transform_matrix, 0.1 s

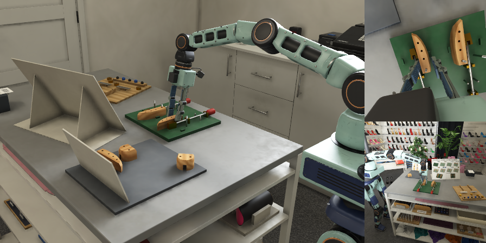R 725 73 54, 0 21 -98, 100 -1 0, 41. Base. Camera -363 961 638, 70 -59 -40, -65 -76 1
matrix: 0.007 1.000 0.004 0.725 0.977 -0.008 0.212 0.073 0.212 0.002 -0.977 0.054; gripper: 0.041
base: 0.000 0.000 0.000

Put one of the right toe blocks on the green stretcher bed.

matrix: 0.007 1.000 0.002 0.725 0.977 -0.008 0.214 0.073 0.214 0.000 -0.977 0.058
